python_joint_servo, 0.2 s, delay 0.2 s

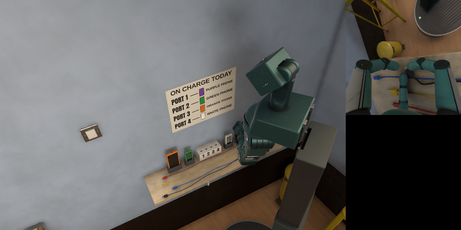R joints 57 20 69 -60 -105 -80, 156 -384 3, -36 -10 -93, 90 24 -37, 21, tips 0 -19 136, 16 9 136, -16 9 136. Torso joints 766. Base. Camera -116 713 1285, 51 -57 -65, -81 -58 -12
arm.servo_j([0.999, 0.349, 1.200, -1.054, -1.832, -1.401])
arm.gripper.move(0.021)
arm.move_thumb(0.000, -0.019, 0.136)
arm.move_index(0.016, 0.009, 0.136)
arm.move_middle(-0.016, 0.009, 0.136)
torso.move(0.766)
base.move(0.000, 0.000, 0.000)

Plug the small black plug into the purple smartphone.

arm.servo_j([0.979, 0.366, 1.172, -1.049, -1.844, -1.383])
arm.gripper.move(0.022)
arm.move_index(0.017, 0.010, 0.137)
arm.move_middle(-0.017, 0.010, 0.137)
